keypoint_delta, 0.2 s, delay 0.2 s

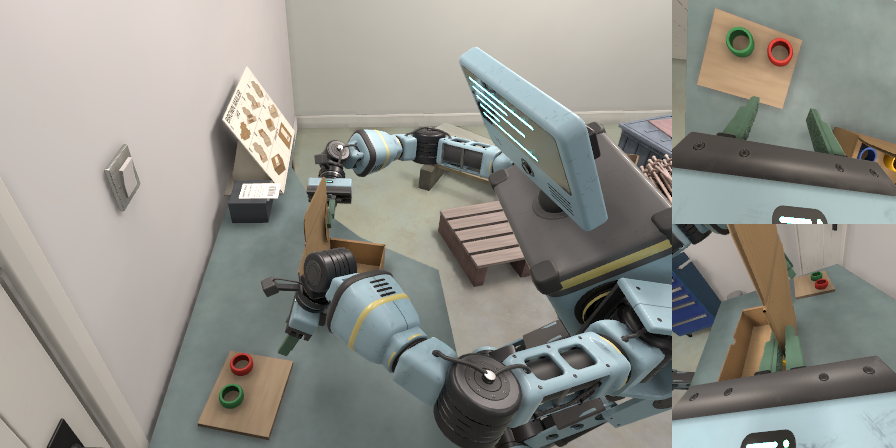R -41 717 898, -10 31 -95, -99 2 12, 6. L -112 754 590, -43 90 5, 13 0 99, 64. Base. Camera 864, -1 63 78, 100 2 0

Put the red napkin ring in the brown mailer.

R500500500496500500505500499 L426508493491496500494496500 B500500500
